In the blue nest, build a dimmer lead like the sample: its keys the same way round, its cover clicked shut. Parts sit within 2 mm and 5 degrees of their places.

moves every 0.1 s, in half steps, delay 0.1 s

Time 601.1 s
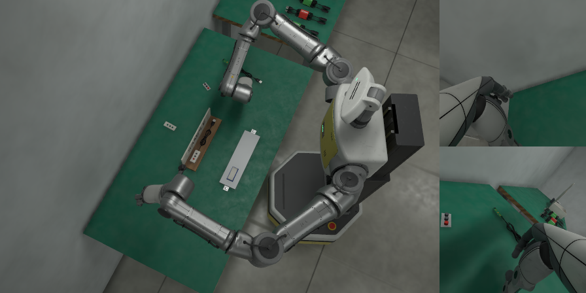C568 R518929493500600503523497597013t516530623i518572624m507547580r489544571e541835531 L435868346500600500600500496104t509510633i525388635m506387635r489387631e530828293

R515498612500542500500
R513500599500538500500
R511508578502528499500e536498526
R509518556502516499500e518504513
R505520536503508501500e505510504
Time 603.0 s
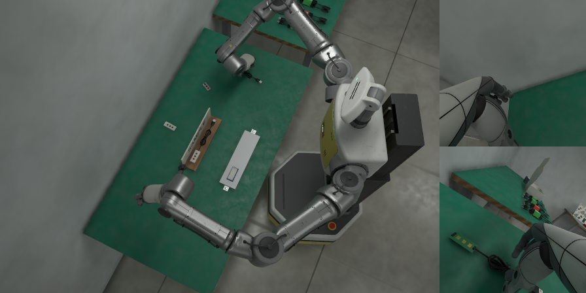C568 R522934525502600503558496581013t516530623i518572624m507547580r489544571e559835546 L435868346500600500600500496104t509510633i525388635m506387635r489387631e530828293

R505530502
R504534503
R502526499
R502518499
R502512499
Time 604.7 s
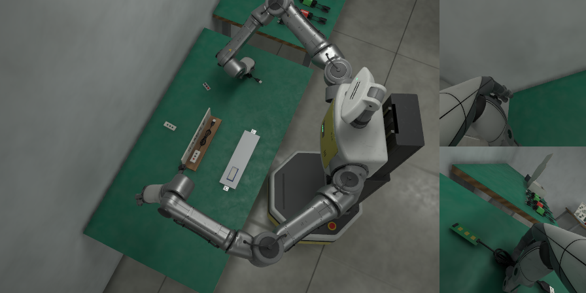C568 R523942526502600503558496581003t517536623i518564625m507547580r489544571e556839545 L435868346500600500600500496104t509510633i525388635m506387635r489387631e530828293

Rt501511496i502491494
Rt501509497i502493496m500500496r500500497
Rt500505498i500496498m500500497r500500497
Rt500504499i500497499m500500497r500500497
R502494499t500504499m500500497r500500497
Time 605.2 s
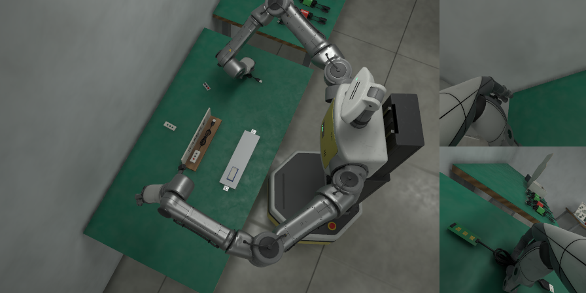C568 R522942526502600503558496581002t517537622i519564623m507547575r489544567e556840545 L435868346500600500600500496104t509510633i525388635m506387635r489387631e530828293

R502488499t500504499m500500497r500501497
R502482499t500504499m500500497
R502478499
R502476499
R503480501
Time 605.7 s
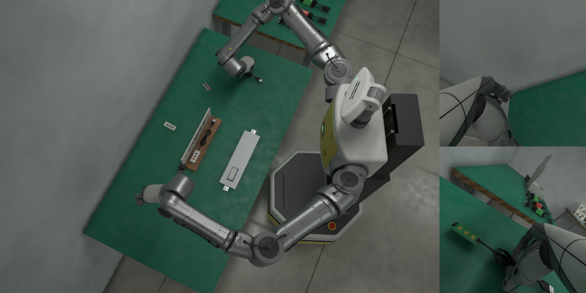C568 R522939525502600503558496581002t517537622i519564624m507547571r489545563e557838545 L435868346500600500600500496104t509510633i525388635m506387635r489387631e530828293

R502488499
R502494499
hold
hold
hold
R502474490500496500500
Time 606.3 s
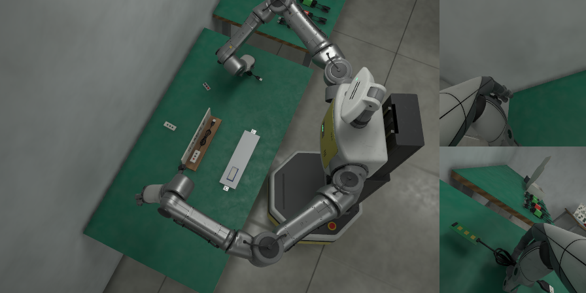C568 R522937526502600503558496581002t517537622i519564624m507547571r489545563e558836546 L435868346500600500600500496104t509510633i525388635m506387635r489387631e530828293

R502452474500488500500
R500458435500470500500t500505498i501496498m500501500r500501499
R497480398500454500500t500506498i501495498m500501499e445490459
R494492377501444497500t500507498i501494497m500501498r500501498
R494496372501442497500t500507498i501493497
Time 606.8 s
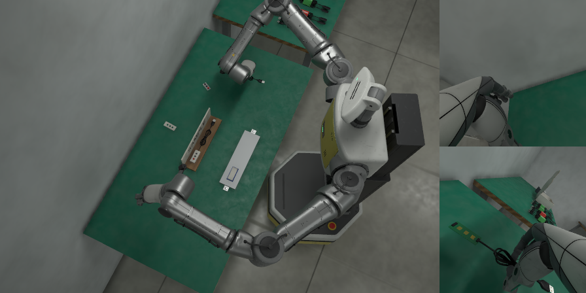C568 R522930510501600503536496593003t517537622i519564624m507548570r489546562e554833542 L435868346500600500600500496104t509510633i525388635m506387635r489387631e530828293

R496498371499442498500t500508497i501492496
R497498373500442500500t500509497i501491496m500500499
R497498373500440500500t500509497r500500499
R497498373500440500500t500506498i501494498e427504398
R496498371498442501500t500505498i501495498e435504392
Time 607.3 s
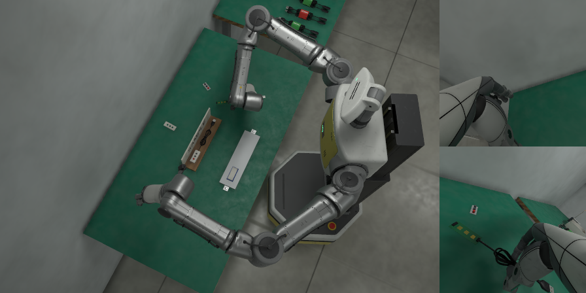C568 R520929477500600505483495598002t518537622i519563623m507548568r489546561e534835522 L435868346500600500600500496104t509510633i525388635m506387635r489387631e530828293

R496498371498442501500t500504499i501496498e444502392
R497500373500442500500t500504499m500500501r500500501
R498498375500440500500t500505499i501495498
R499498377498442501500t500506498i501494497
R497498377497442499500t500507498i501493497m500500499
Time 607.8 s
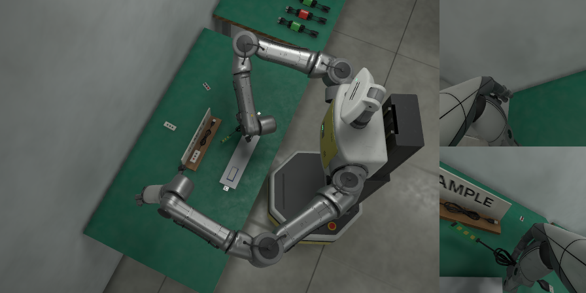C568 R519929443498600505435495576003t517537622i519564623m507548569r489546561e519835492 L435868346500600500600500496104t509510633i525388635m506387635r489387631e530828293

R496500389498448501500t500508497i501492496r500500499
R496504405498456501500t500509497i501491496
R497518429498470501500t500509497
R499532451498482501500t500509497
R500532473t500509497
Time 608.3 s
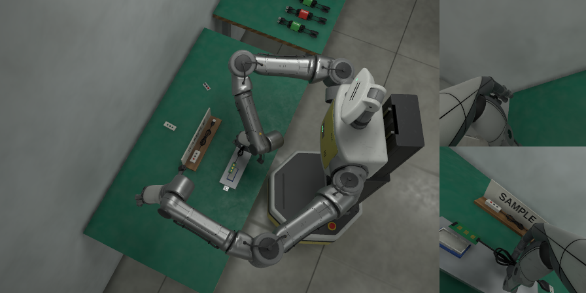C568 R518932418496600504411495546002t518537622i519563623m507548568r489546560e515836471 L435868345500600500600500496104t509510633i525388635m506387635r489387631e530828293

R500524487t500509497
R501512497497500499500t500508497i501493497
Rt500505499i501496499
Rt500504499i501497499m500500501r500500501
Rt500504499
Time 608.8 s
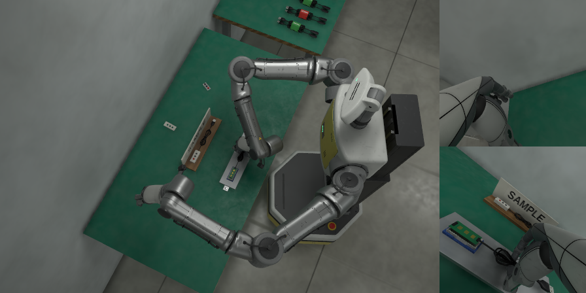C568 R518937415497600503410496544002t517537622i519564624m507548568r489546560e515840467 L435868346500600500600500496104t509510633i525388635m506387635r489387631e530828293

Rt499504499m500500502r500500502
Rt499504499
R502498504
hold
R502498504
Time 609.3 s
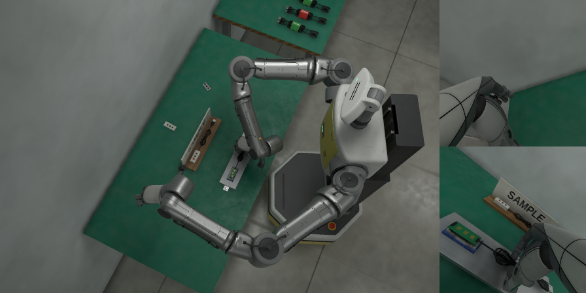C568 R518937415497600503410496544003t517537622i519564624m507548570r489546562e515840467 L435868345500600500600500496104t509510633i525388635m506387635r489387631e530828293

hold
hold
R501498502510502506500
R501498502519504510500
R503502501515502508500t499504498i500495498
R503506501t499504498
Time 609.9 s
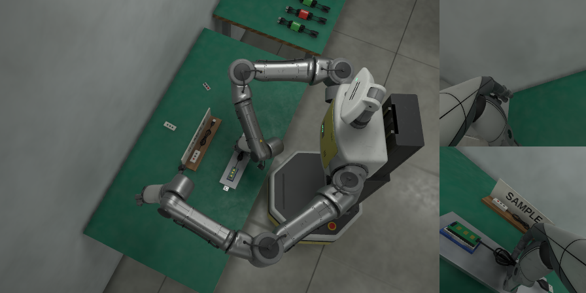C568 R517936416493599509411490545003t517537622i519564624m507548570r489546562e515840462 L435868346500600500600500496104t509510633i525388635m506387635r489387631e530828293

R503506501500500500500t500504499
R504504498497500499500t500504499i501496498
R504506498491500496500t500504499
R503510501486500491500t500504499
R501508506489500492500t500505499
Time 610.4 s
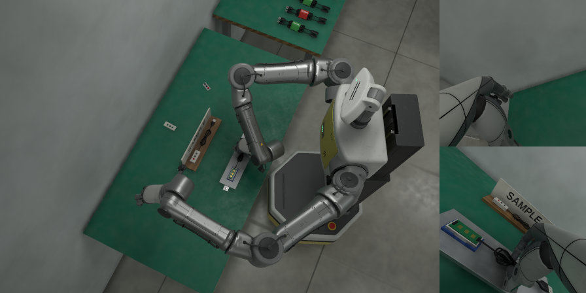C568 R518939415494599508411491545003t517537622i519564623m507548570r489546562e515842464 L435868346500600500600500496104t509510633i525388635m506387635r489387631e530828293

Rt500504499
R501500502t500504499
Rt500504499
Rt500504499
hold
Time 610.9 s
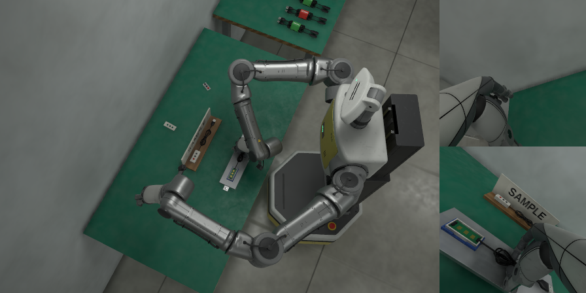C568 R518940415497600505411495545003t517537622i519564623m507548570r489546562e515843465 L435868345500600500600500496104t509510633i525388635m506387635r489387631e530828293

Rt499503499i500497499
Rt500501500i500499500
Rt500499500i500501500
hold
Rt500499500i500501500
Rt500499500
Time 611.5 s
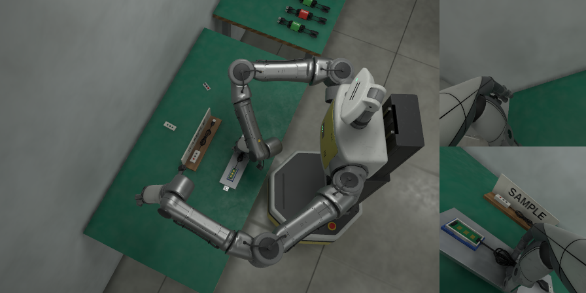C568 R518940415497600505411495545005t517536622i519565624m507548570r489546562e515842466 L435868346500600500600500496104t509510633i525388635m506387635r489387631e530828293

Rt500497500i500503500
Rt499495500i499504500
Rt499495500i500503500
hold
hold
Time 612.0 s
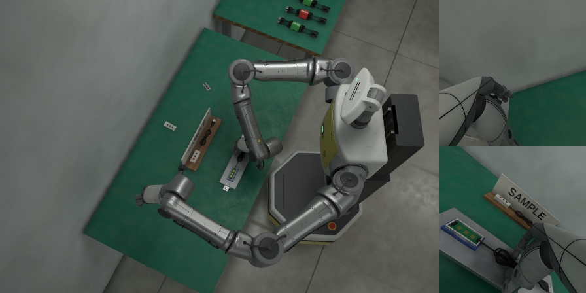C568 R518940415497600505411495546011t517531622i518569624m507548570r489546562e515842466 L435868346500600500600500496104t509510633i525388635m506387635r489387631e530828293

hold
R503470501t499495500i499504500m500499504r500499504
R502442504t499491500i499507500m500500506r500499505
R497420515498502501500t498491500i498510500m500499508r500499506
R489420535498506501500t499495500r500498505
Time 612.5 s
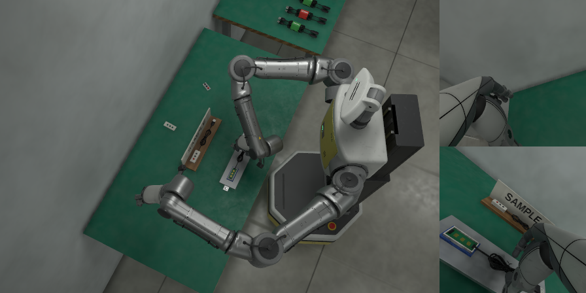C568 R518932416497600505411495546021t515524622i518575624m507548575r489545566e515838467 L435868345500600500600500496104t509510633i525388635m506387635r489387631e530828293

R472444571500510500500m500500504
R456476602499514498500r500499502
R449494619499518498500
R449498623500520500500
R450498621500518500500
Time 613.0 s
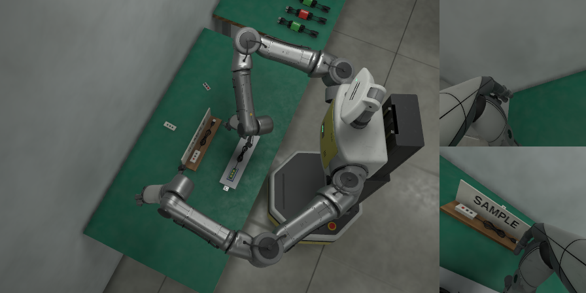C568 R506923441498600504418496557026t515521622i517580624m507547580r489543571e522826495 L435868346500600500600500496104t509510633i525388635m506387635r489387631e530828293

R452498620498518501500
R450498621499518503500
R450498621501518502500
R450498621500518500500
R450498621498518501500e549494564
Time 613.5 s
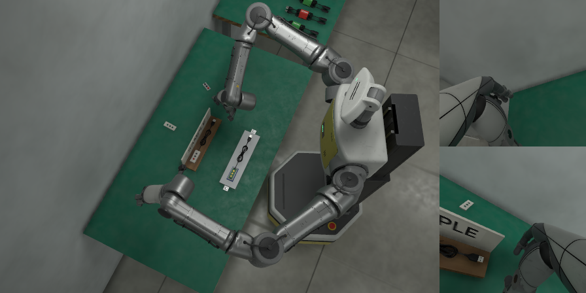C568 R494923469498600504427496568026t515521622i517580624m507547580r489543571e532824516 L435868346500600500600500496104t509510633i525388635m506387635r489387631e530828293

R450498621499518503500
R451498618499518503500
R454508610501518502500
R460522597501514502500
R471540569501508502500
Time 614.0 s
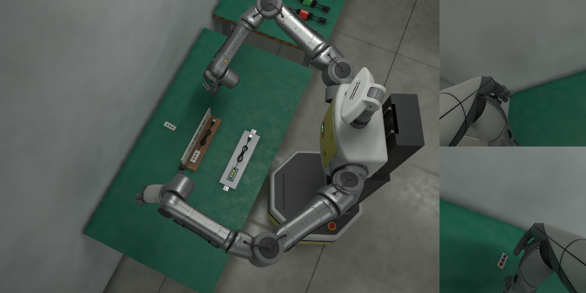C568 R481924499499600503439497579026t515521622i517580624m507547580r489543571e544824531 L435868346500600500600500496104t509510633i525388635m506387635r489387631e530828293

R484548542501504502500
R491542518
R497528506
R500512500
hold
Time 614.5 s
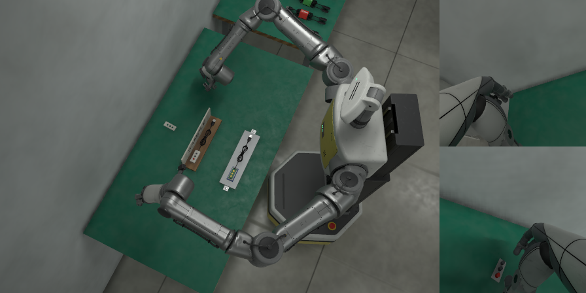C568 R477934508498600503441497581026t515521622i517580624m507547580r489543571e544831533 L435868346500600500600500496104t509510633i525388635m506387635r489387631e530828293

R504498498
hold
hold
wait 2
R503498496
hold
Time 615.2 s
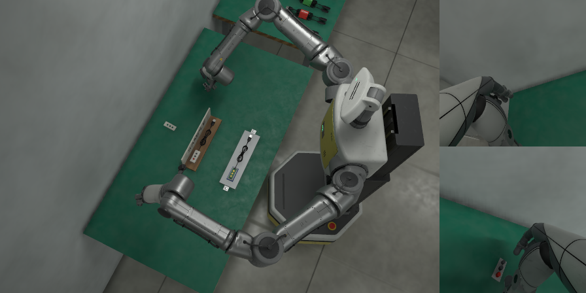C568 R477934508498600503441496581026t515521622i517580624m507547580r489543571e544831533 L435868346500600500600500496104t509510633i525388635m506387635r489387631e530828293

hold
hold
R495516496
R490534494
R493536495
R499524498
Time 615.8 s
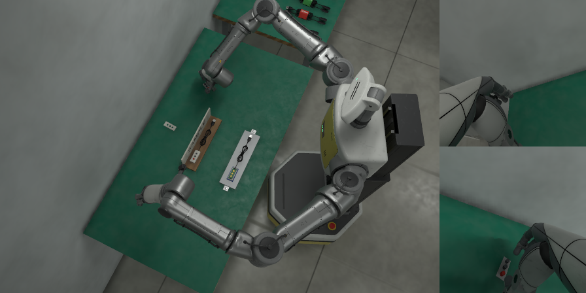C568 R476938507498600503441496581026t515521622i517580624m507547580r489543571e542833531 L435868346500600500600500496104t509510633i525388635m506387635r489387631e530828293

R502510499
hold
hold
hold
R500500500t500502500i500498499
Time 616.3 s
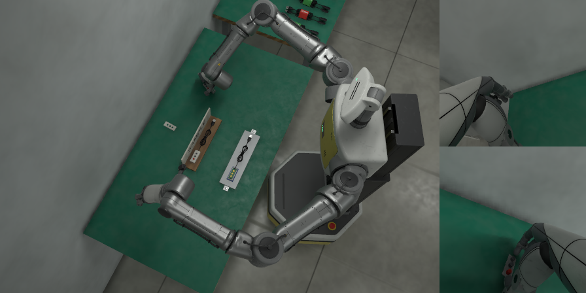C568 R475941506498600503441496581026t515521622i517580624m507547580r489543571e540836530 L435868346500600500600500496104t509510633i525388635m506387635r489387631e530828293

R500502500t501505500i501494499
R503500501498500501500i501495500
Rt501504500i501496500
Rt501504500i501496500
R502498499t500501500i500498500
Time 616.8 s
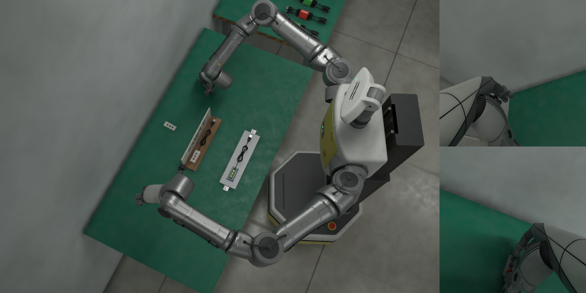C568 R475942507498600502441497581019t516526622i518575624m507547580r489543571e541836531 L435868346500600500600500496104t509510633i525388635m506387635r489387631e530828293

Rm500500498r500500498
Ri500499499m500500497
R502492499t500502499i500497499r500501497
R502486499m500500498
R502478499
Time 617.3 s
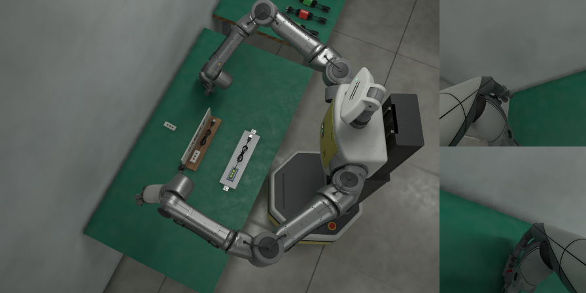C568 R475940506498600502441497581019t516526622i517574623m507547577r489544568e541835531 L435868346500600500600500496104t509510633i525388635m506387635r489387631e530828293

R503476501
R503478501
R502484499
R502490499e494494492
hold
